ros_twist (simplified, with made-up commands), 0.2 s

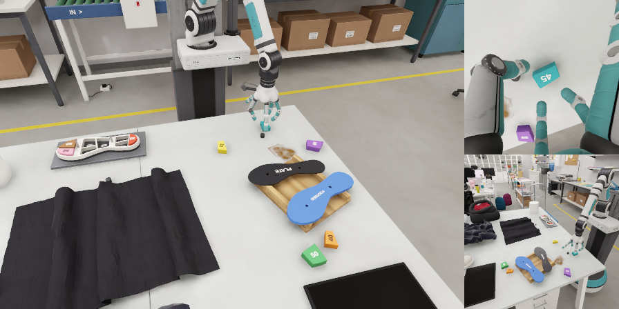R 466 183 71, 0 -1 -100, -2 100 -1, 65, tips 0 -41 147, 113 -36 129, 24 33 147, -24 33 147, -110 -36 132. Base. Camera 1434 -246 765, -72 22 -66, 27 96 2

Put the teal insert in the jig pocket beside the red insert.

twist: {linear: {x: 0.003, y: 0.062, z: 0.000}, angular: {x: 0.00, y: 0.00, z: 0.00}}
gripper: {position: 0.065}
thumb: {thumb_x: 0.000, thumb_y: 0.000, thumb_z: 0.000}
index: {index_x: 0.000, index_y: 0.000, index_z: 0.000}
middle: {middle_x: 0.000, middle_y: 0.000, middle_z: 0.000}
ring: {ring_x: 0.000, ring_y: 0.000, ring_z: 0.000}
little: {little_x: 0.000, little_y: 0.000, little_z: 0.000}
cmd_vel: {linear: {x: 0.000, y: 0.000}, angular: {z: 0.00}}
